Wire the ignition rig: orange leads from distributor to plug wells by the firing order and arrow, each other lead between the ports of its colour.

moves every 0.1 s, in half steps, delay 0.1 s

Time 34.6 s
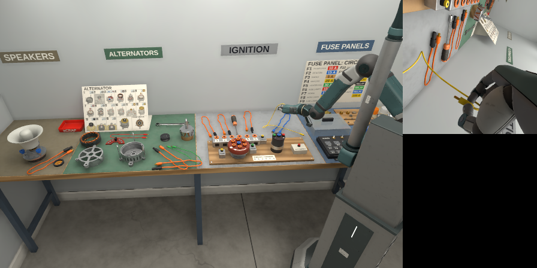C535 R624707611503533594400496504000t519538606i519558608m507545563e677609527

B473500484
B465501480
B459501475
R500500500 B453501472
B446502469
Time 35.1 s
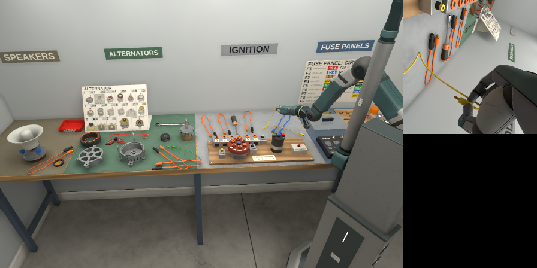C535 R621707607509533594401496511000t519538606i519558608m507545563e668609520

B441502466
B437502465
B434502463
B432503461
B431503460
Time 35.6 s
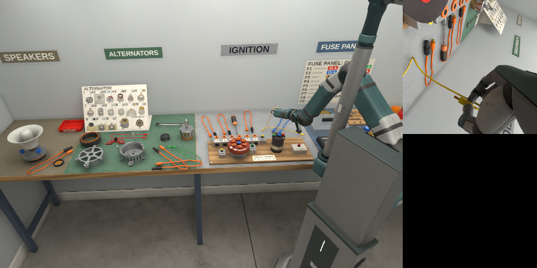C535 R613707599521533592403496524000t519538606i519558608m507545563e648610507

B431503461
B431503462
B433502462
B435502464
B439502465
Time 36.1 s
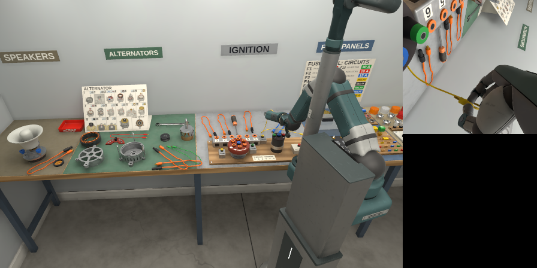C535 R602707591535533588408496539000t519538606i519558608m507545563e623610495

B444502467
B449502471
B455502475
B462501479
B470501484
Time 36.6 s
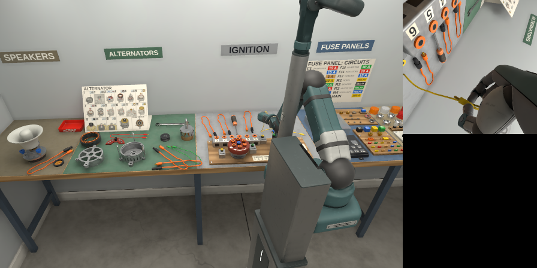C535 R593707587546533583413496550000t519538606i519558608m507545563e602610488

R500500500 B477501487
B485501492
hold
hold
hold
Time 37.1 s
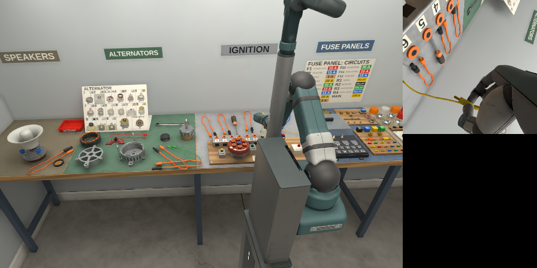C535 R588707585549533581415496553000t519538606i519558608m507545563e593610487

hold
hold
hold
hold
B500500500
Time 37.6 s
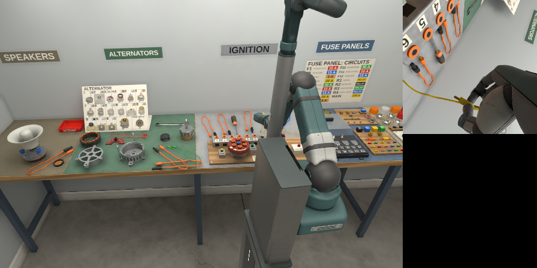C535 R589707585549533581415496553000t519538606i519558608m507545563e594610487

hold
R502508501
R509546504500502500500
R515580510
R513582511501502498500i501492495
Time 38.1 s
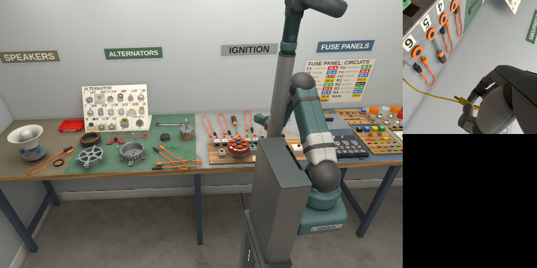C535 R590711586549533580416496554000t519539606i519558608m507545563e594613489

R506568505t500506497
R503552499500500500500
R501540498
R500522500
hold
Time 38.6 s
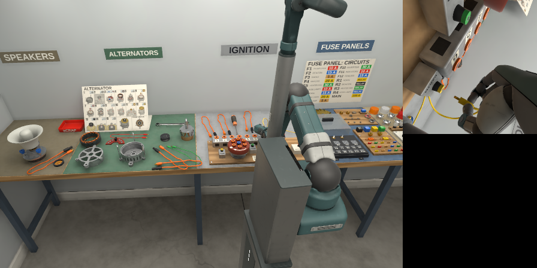C535 R592729587550533580416496554000t519538606i518557607m507545563e594627497

hold
hold
hold
hold
hold
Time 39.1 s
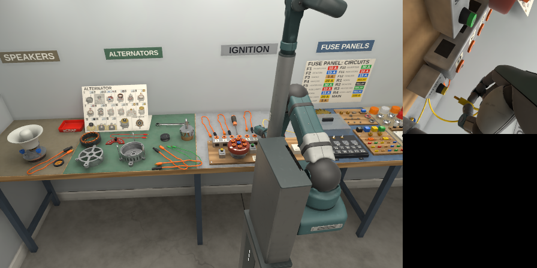C535 R592730587550533580416496554000t519538606i518557607m507545563e594628498

hold
hold
hold
hold
hold
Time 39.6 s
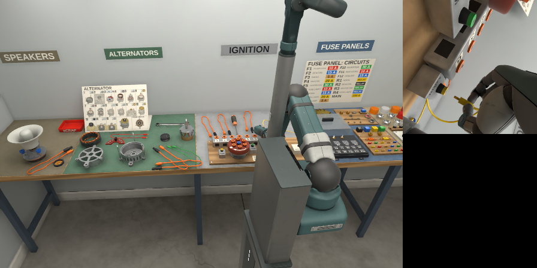C535 R592730587550533580416496554000t519538606i518557607m507545563e594628498

hold
hold
hold
hold
hold
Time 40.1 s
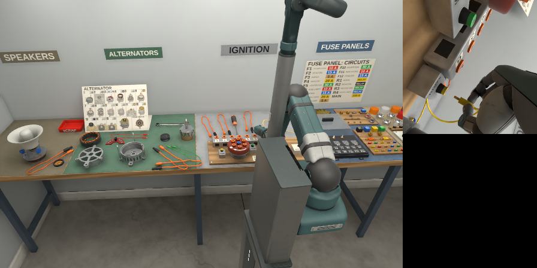C535 R592730587550533580416496554000t519538606i518557607m507545563e594628498

hold
hold
hold
hold
hold
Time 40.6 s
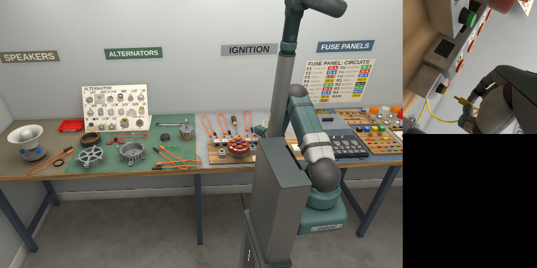C535 R592730587550533580416496554000t519538606i518557607m507545563e594628498

hold
hold
hold
hold
hold
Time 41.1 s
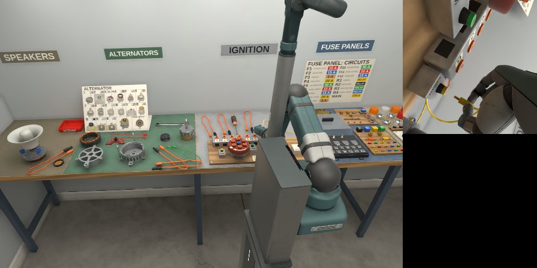C535 R592730587550533580416496554000t519538606i518557607m507545563e594628498

hold
hold
hold
hold
hold
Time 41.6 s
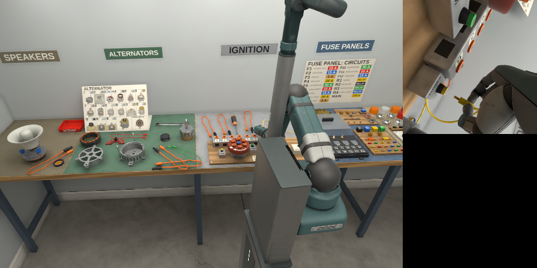C535 R592730587550533580416496554000t519538606i518557607m507545563e594628498

hold
hold
hold
hold
hold
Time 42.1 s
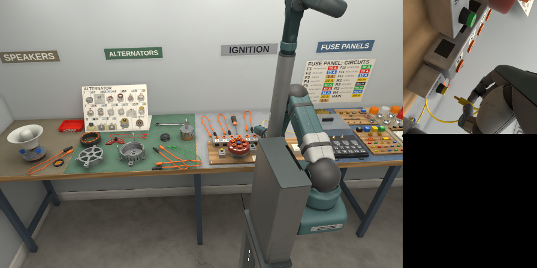C535 R592730587550533580416496554000t519538606i518557607m507545563e594628498

hold
hold
hold
hold
hold
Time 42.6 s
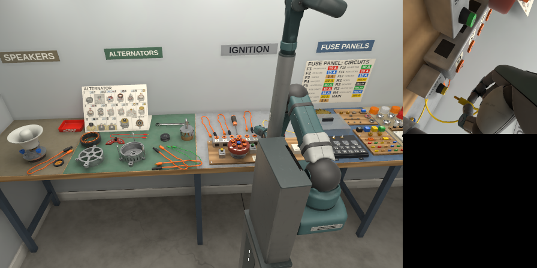C535 R592730587550533580416496554000t519538606i518557607m507545563e594628498

R500506500
R498512499
R499516497
R499514497
R500508500
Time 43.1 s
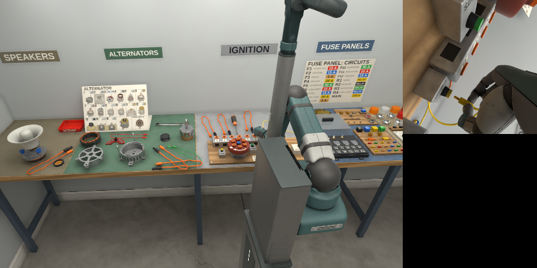C535 R591732587550533580416496554000t519538606i518557607m507545563e593629499

R500502500
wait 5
R498500499
hold
hold
R500502500
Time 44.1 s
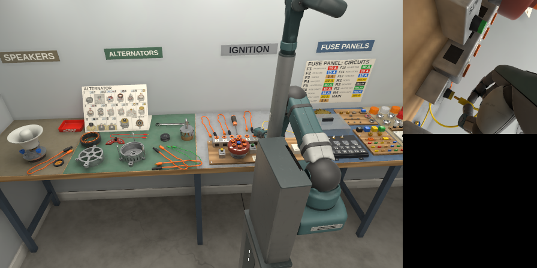C535 R591733587550533580416496554000t519538606i518557607m507545563e593630499

R500504500
hold
R500502500
R500504500
hold
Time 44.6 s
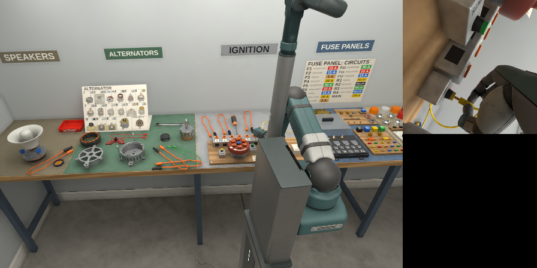C535 R591734587550533580416496554000t519538606i518557607m507545563e593631499

R501504498t501507497i502492495
Rt501509496i502490494
Rt501511494i503488492
Rt501513493i503487491
Rt501514491i503485490
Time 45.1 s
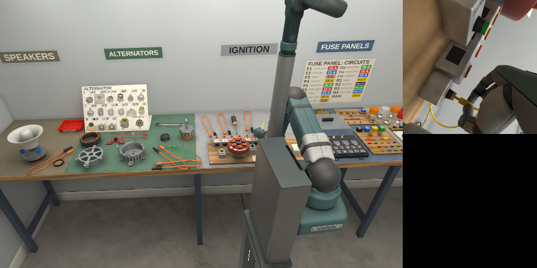C535 R591734587550533580416496554000t519538606i518557607m507545563e593631499

R498502499497500501500t502517489i504483488
R497502501490502506500t502518488i504482487
R496502503480504513500t502519488i504481487
R498500504477506516500
R497502501480506515500
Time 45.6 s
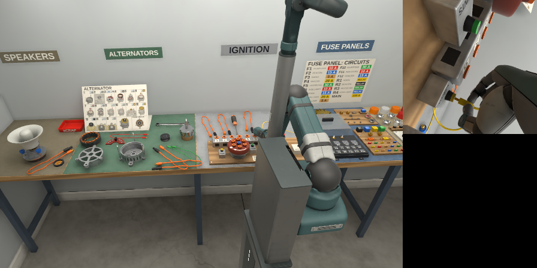C535 R591734587550543575418496556000t518538606i518557608m507545563e593629498

R498506499
R500512496500500500500
R498516495
R495520496
R497522492
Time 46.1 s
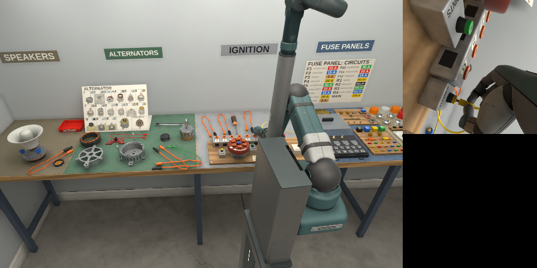C535 R591735587549549572419496558000t517538606i518557608m507545563e594627498

R503522490
R505522494498500499500t505520487
R506520496
R505518498
R503518499
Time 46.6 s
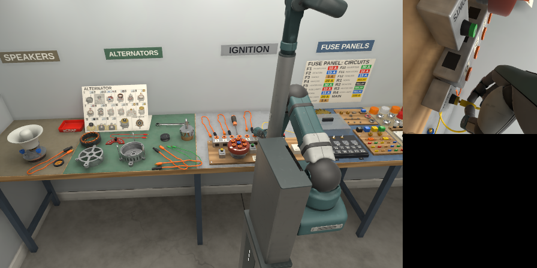C535 R591736587549548573419495558000t515539606i518558608m507545563e594628498

hold
R500512496
hold
hold
hold
R501506498t504515490i503485490
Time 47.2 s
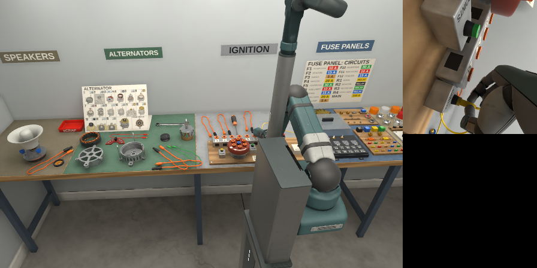C535 R591737587549549572419496558000t515539606i518558608m507545563e594629498

R500500500t501505497i501494497
Rt500499500i500501500
Rt499497500i499503500
R500500500t499495501i499506500
Rt501492502i499506500m500499505
